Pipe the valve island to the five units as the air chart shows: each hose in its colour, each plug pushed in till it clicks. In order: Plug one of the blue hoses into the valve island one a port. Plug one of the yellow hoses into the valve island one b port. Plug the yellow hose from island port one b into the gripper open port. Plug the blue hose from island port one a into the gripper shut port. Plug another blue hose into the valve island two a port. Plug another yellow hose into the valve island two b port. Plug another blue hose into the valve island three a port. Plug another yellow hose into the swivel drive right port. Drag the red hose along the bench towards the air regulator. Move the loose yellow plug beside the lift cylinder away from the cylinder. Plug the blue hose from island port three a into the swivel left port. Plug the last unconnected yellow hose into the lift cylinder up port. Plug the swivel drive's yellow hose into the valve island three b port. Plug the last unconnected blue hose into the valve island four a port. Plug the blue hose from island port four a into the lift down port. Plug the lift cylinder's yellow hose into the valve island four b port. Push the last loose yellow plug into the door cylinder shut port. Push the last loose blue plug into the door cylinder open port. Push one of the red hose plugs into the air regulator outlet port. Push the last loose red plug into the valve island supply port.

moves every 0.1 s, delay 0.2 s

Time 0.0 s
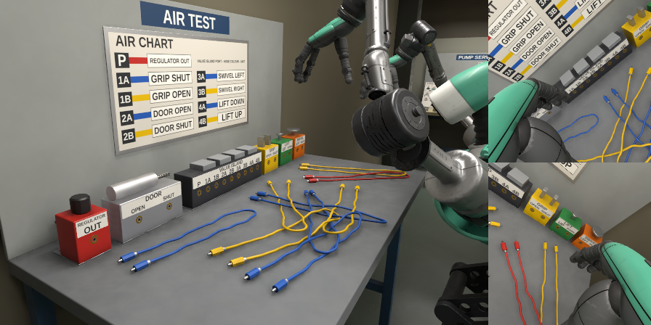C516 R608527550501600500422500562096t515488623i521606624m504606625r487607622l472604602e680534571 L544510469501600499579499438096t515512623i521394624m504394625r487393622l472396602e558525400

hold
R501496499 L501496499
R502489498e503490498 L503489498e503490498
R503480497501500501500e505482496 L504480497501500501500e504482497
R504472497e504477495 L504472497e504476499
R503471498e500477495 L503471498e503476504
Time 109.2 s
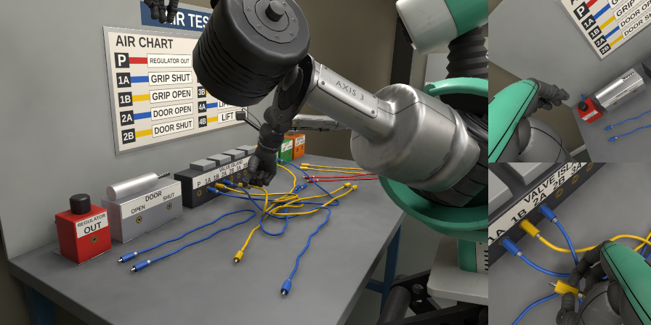C516 R497586488453582467520546586001t518535606i519557608m506545563r490543556l478541551e592544515 L474481411501600499584499445096t515512623i521394624m504394625r487393622l472396602e498496344

R510500535493518503500
R507501534493518503500
R499508534495516503500
R489514533496512503500
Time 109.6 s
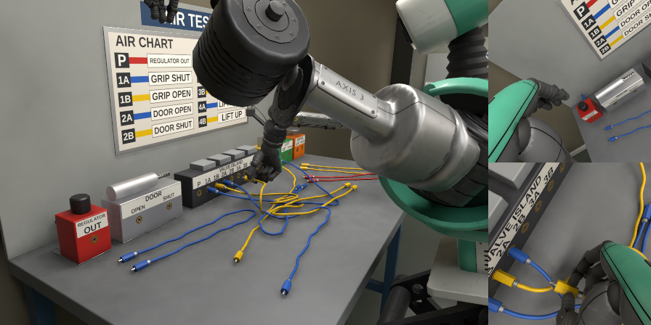C516 R501586503442577473540556573001t518535606i519557608m506545563r490543556l478541551e599544518 L474481411501600499584499445096t515512623i521394624m504394625r487393622l472396602e498496344

R484516524498506502500
R484514515
R490508506501500500500
hold
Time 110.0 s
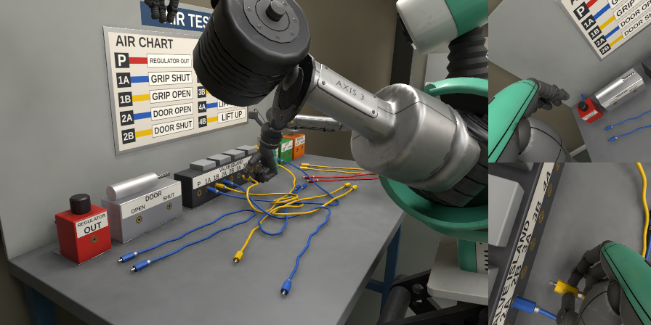C516 R498591516435573479549562561001t518535606i519557608m506545563r490543556l478541551e600546518 L474481411501600499584499445096t515512623i521394624m504394625r487393622l472396602e498496344

hold
hold
R500500500
hold
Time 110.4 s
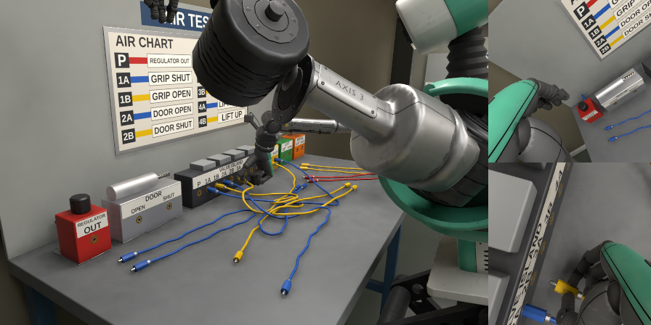C516 R495593518435573479550561562001t518535606i518557608m506545563r490543556l478541551e597547517 L474481411501600499584499445096t515512623i521394624m504394625r487393622l472396602e498496344

hold
hold
hold
hold
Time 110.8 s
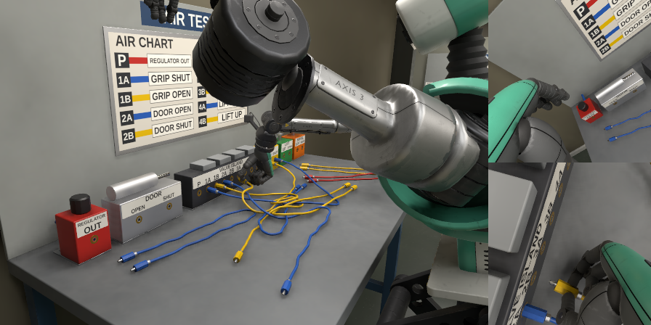C516 R495593518435573479550561562001t518535606i518557608m506545563r490543556l478541551e597547517 L474481411501600499584499445096t515512623i521394624m504394625r487393622l472396602e498496344

hold
hold
hold
hold
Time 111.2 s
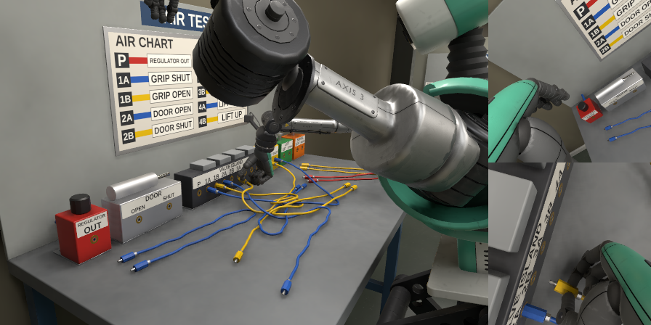C516 R495593518435573479549561562001t518535606i518558608m506545563r490543556l478541551e597547517 L474481411501600499584499445096t515512623i521394624m504394625r487393622l472396602e498496344

hold
Ri505478482r500501500
hold
hold
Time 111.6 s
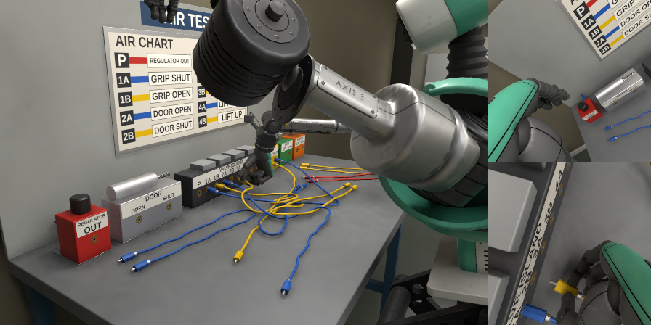C516 R495593518435573479549561562001t518535606i518558608m506545563r490543556l478541551e597547517 L474481411501600499584499445096t515512623i521394624m504394625r487393622l472396602e498496344

hold
hold
hold
hold
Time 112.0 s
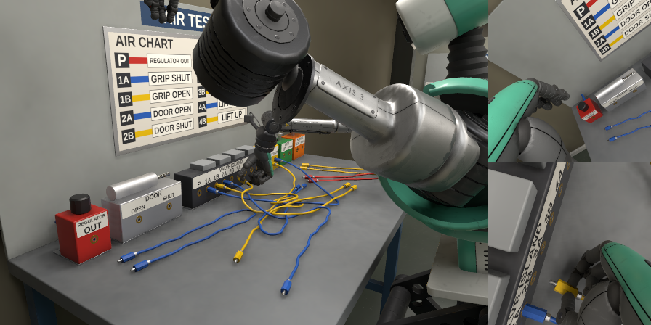C516 R495593518435573479549561562001t518535606i519558608m506545563r490543556l478542551e597547517 L474481411501600499584499445096t515512623i521394624m504394625r487393622l472396602e498496344

hold
hold
hold
hold
hold
